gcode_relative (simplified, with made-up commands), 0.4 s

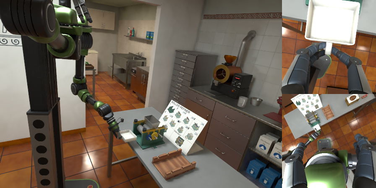R 180 -248 1694, 43 0 -90, -2 -100 -1, 126, tips 0 -75 146, 12 74 147, -12 74 147. L 374 -31 927, 37 18 -91, 42 -91 -1, 9, tips 0 12 144, 12 -14 147, -12 -15 146. Base. Camera 285 -1094 1666, 19 92 -34, 98 -16 10

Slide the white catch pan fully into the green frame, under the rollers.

T1 G91 G1 X0.3 Y0.4 Z0.0
T2 G91 G1 X18.4 Y7.3 Z-30.7 A0.3 B-0.1 C-0.7 S0.0
